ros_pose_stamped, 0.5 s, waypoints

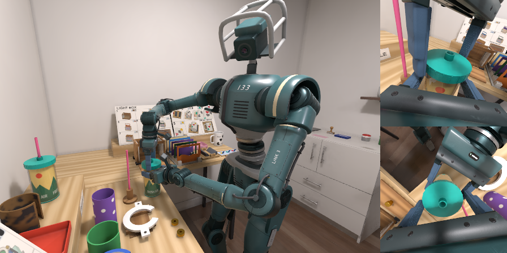R 410 -194 159, 0 0 -100, 44 90 0, 97. L 408 -193 119, 34 -92 -21, -94 -35 0, 79. Base. Camera 599 570 517, -44 -87 -23, -89 45 2
right_pose: {position: {x: 0.4098, y: -0.1938, z: 0.1590}, orientation: {x: -0.225, y: -0.974, z: 0.000, w: 0.001}}
right_gripper: {position: 0.0970}
left_pose: {position: {x: 0.4076, y: -0.1931, z: 0.1190}, orientation: {x: 0.640, y: -0.442, z: 0.517, w: 0.359}}
left_gripper: {position: 0.0791}
base: {forward: 0.0000, left: 0.0000, turn_left: 0.000}

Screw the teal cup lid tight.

right_pose: {position: {x: 0.4095, y: -0.1938, z: 0.1580}, orientation: {x: -0.313, y: -0.950, z: -0.002, w: 0.002}}
right_gripper: {position: 0.0789}
left_pose: {position: {x: 0.4082, y: -0.1925, z: 0.1189}, orientation: {x: 0.638, y: -0.443, z: 0.516, w: 0.361}}
left_gripper: {position: 0.0692}
base: {forward: -0.0006, left: 0.0000, turn_left: 0.000}
